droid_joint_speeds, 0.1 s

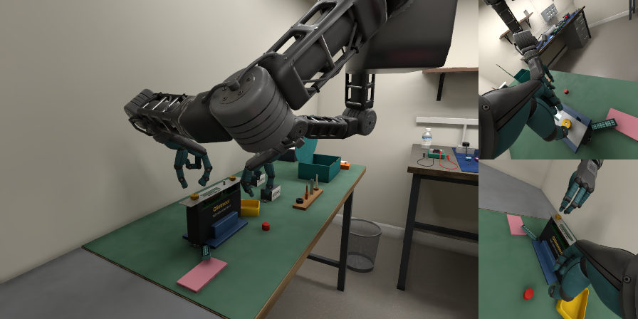R joints -9 21 -50 118 -12 -64 32, 312 0 119, 0 1 -100, 91 42 0, 33, tips 15 23 124, 23 70 125, 6 70 125, -10 40 66. L joints 37 31 -47 82 82 -98 -99, 454 157 189, 0 0 -100, 71 70 0, 33, tips 15 -23 124, 24 -71 126, 6 -70 125, -10 -40 66. Torso joints 623. Base. Camera 125 817 432, 28 -93 -24, -96 -29 -1

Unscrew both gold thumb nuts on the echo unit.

[-0.01, -0.44, 0.08, 0.08, -0.68, -0.73, 0.77, 0.66, 0.000, 0.000, 0.000, 0.000, 0.000, 0.000, 0.000, 0.000, 0.000, 0.000, 0.000, 0.000, 0.20, -0.19, -0.26, -0.28, -0.08, -0.30, -0.74, 0.66, 0.000, 0.000, 0.000, 0.000, 0.000, 0.000, 0.000, 0.000, 0.000, 0.000, 0.000, 0.000, 0.008, 0.000, 0.000, 0.00]
